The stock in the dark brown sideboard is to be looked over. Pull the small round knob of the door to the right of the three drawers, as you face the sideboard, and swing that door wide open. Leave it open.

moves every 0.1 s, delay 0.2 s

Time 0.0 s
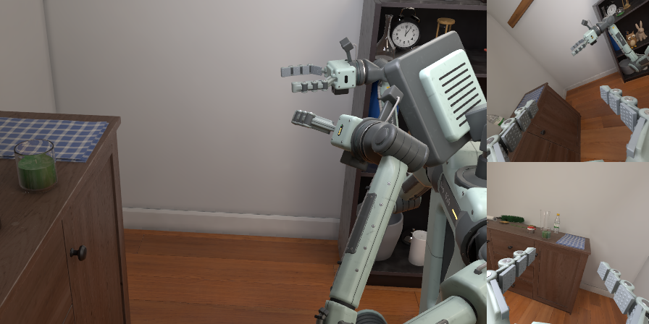C527 R533624609401507485485504599116e613702609 L544610503471529591590541516116e534654395

hold
R495502496500500499500
R487506489499500498500
R479510481499501496500
R473512476499501494500
R469514471499500493500
R465516468499500493500
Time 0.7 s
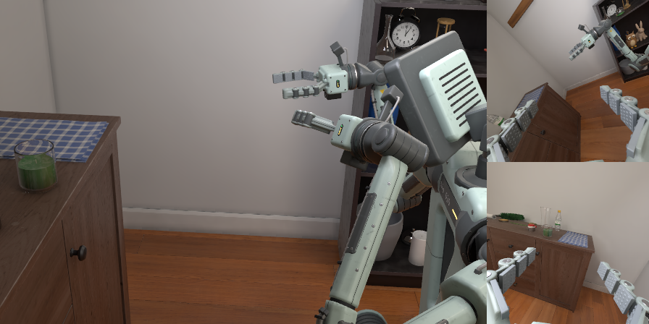C527 R527627603402512486486506599116e613701610 L544610503471529591590541516116e534654395

R464517467499501492500
R464517467499500491500
R464517466499500491500
R464517466499500491492e478462522
R465517468499500491500e471462517
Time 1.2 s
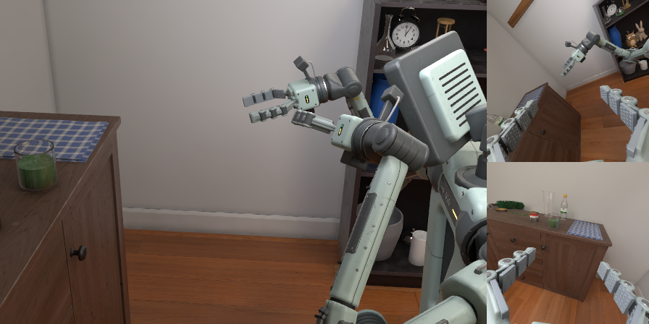C527 R508636585405527486488510599116e610690619 L544610503471529591590541516116e534654395

R467517470499500490500e462470509
R467518470499500490500e451485496
R466519469499500489487e442498484
R465520467500499488485e439502475
R465520466501499487500
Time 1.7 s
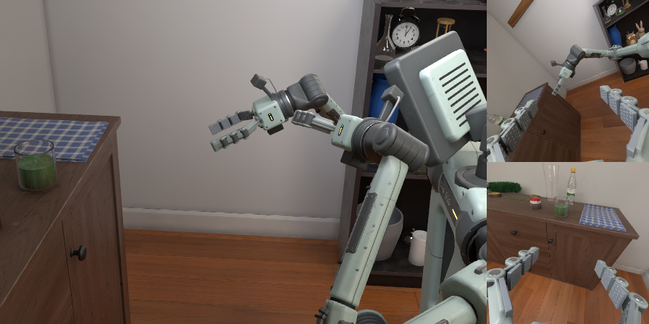C527 R489646567411544488492512599107e591673625 L544610503471529591590541516116e534654395

R465521467502500487493
R465522467503500487500
R465523468504500489490
R465524470505501490500
R465525472505502492489
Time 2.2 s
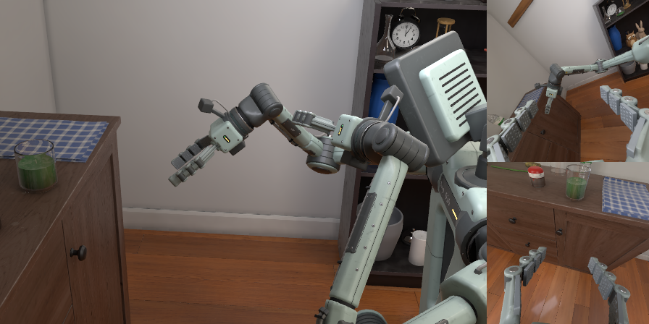C527 R471658549425565490495509599084e560673607 L544610503471529591590541516116e534654395

R464526473506502494500
R463527476508502496490
R463528478509502498500
R464528482509503500500e482491474
R465526487509503502500e485488479
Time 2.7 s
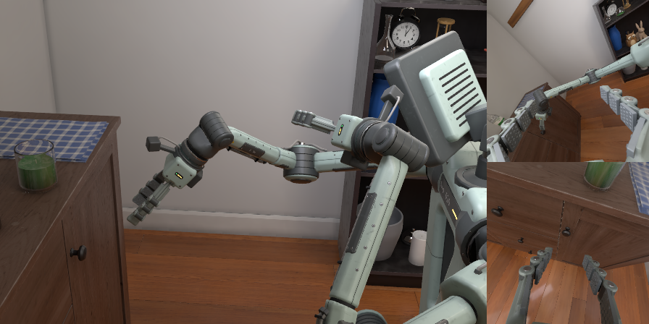C527 R451672534433575502499496600062e544670588 L544610503471529591590541516116e534654395

R470523493509503504500e488488484
R477519498508502504500e492488491
R485512501506502503500e496491496
R493505501e499496499
hold
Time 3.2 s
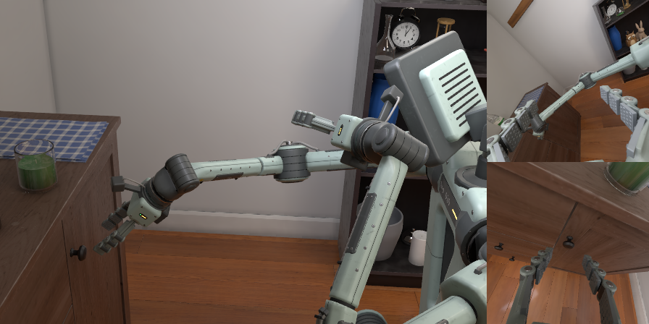C527 R436685529431570518506480598062e536664577 L544610503471529591590541516116e534654395

hold
hold
R492509502500500500494e498493500
R483517505500500500488e497493497
R479520507e497498493
